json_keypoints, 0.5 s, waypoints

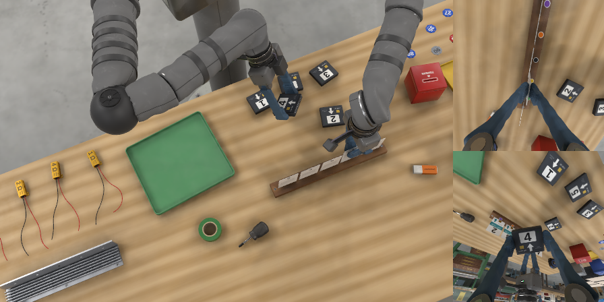R 438 -44 182, 40 14 -90, -60 79 -14, 64. L 611 49 80, 0 0 -100, -98 18 0, 0. Camera 889 -385 1257, -36 12 -92, 53 84 -10
{"right": {"points": [389.5, -61.5, 290.6, 462.8, -77.5, 188.0, 412.9, -11.1, 176.3]}, "left": {"points": [611.3, 49.4, 199.6, 601.1, 51.2, 79.7, 620.7, 47.6, 79.6]}}

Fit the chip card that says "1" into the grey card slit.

{"right": {"points": [390.4, -61.8, 291.3, 459.9, -73.7, 187.4, 415.7, -15.0, 177.5]}, "left": {"points": [596.5, 57.2, 250.6, 573.8, 53.9, 132.4, 593.9, 51.3, 130.4]}}
